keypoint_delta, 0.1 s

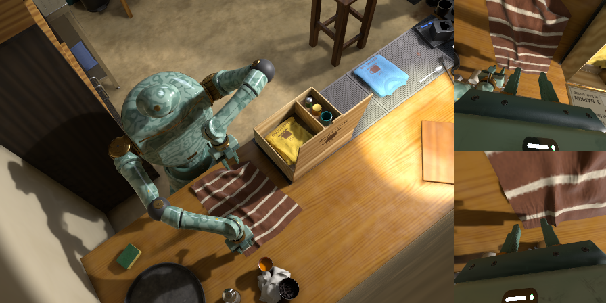R -166 1612 337, 13 98 -15, 80 -1 60, 42. L -187 1381 622, 19 95 -25, 80 0 60, 37. Base. Camera 1650, -13 89 44, 99 15 0

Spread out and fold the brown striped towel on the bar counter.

R502504500501500498501500498 L500500500 B500500500
